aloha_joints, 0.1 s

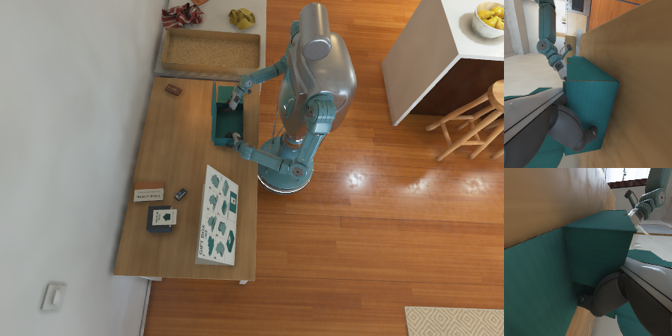R joints -2 15 -18 100 37 -34 -91, 454 -140 21, 73 -12 -67, 16 99 0, 0, tips 14 36 123, 21 48 124, 2 49 124. L joints 14 30 -36 94 72 -36 -103, 450 104 34, 65 -19 -74, 16 98 -11, 11, tips 16 -38 120, 21 -60 122, 5 -67 123. Torso joints 373. Base. Camera 499 929 1544, -10 -40 -91, -99 12 6
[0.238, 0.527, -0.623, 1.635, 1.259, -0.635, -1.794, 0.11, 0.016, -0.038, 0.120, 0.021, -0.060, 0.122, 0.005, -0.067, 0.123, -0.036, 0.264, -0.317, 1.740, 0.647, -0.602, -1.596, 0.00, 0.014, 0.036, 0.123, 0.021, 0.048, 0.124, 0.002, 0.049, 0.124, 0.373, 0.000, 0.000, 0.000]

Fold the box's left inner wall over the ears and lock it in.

[0.263, 0.530, -0.597, 1.533, 1.582, -0.707, -2.099, 0.00, 0.018, -0.051, 0.116, 0.020, -0.049, 0.119, 0.005, -0.060, 0.122, -0.040, 0.270, -0.324, 1.724, 0.660, -0.579, -1.610, 0.00, 0.018, 0.058, 0.113, 0.019, 0.034, 0.116, 0.005, 0.040, 0.119, 0.372, 0.000, 0.000, 0.000]
